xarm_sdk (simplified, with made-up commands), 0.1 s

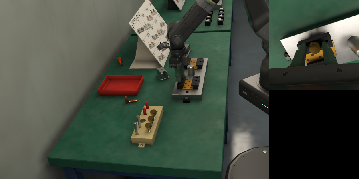R 408 -230 73, 0 1 -100, -78 -63 0, 33. Base. Camera 1015 976 830, -26 -82 -51, -91 38 -15
arm.set_servo_cartesian([408.0, -230.1, 72.6, -179.8, 0.3, -51.1])
arm.set_gripper_position(259)
base.move(0.0, 0.0, 0.0)

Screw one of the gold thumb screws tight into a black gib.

arm.set_servo_cartesian([407.7, -230.9, 73.1, -180.1, -0.1, -39.8])
arm.set_gripper_position(3)
